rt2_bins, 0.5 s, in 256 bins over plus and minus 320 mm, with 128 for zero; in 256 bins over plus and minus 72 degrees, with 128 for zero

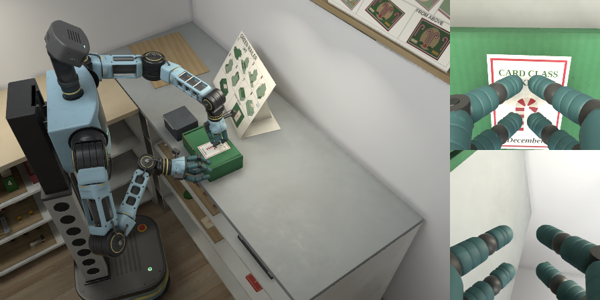R 442 -186 151, 96 -17 -24, 23 -5 97, 18, tips 19 -17 131, 19 17 131, -19 18 131, -19 -17 131. L 530 -8 102, 3 1 -100, 24 -97 0, 3, tips 19 10 131, 19 -10 131, -19 -10 131, -19 10 131. Base. Camera 237 -1227 1394, 17 66 -73, 96 -28 -2

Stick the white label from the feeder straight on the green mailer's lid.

0 128 128 128 128 128 128 214 128 128 128 128 128 128 128 128 128 128 128 128 129 128 122 128 128 128 247 128 128 128 128 128 128 128 128 128 128 128 128 128 128 128
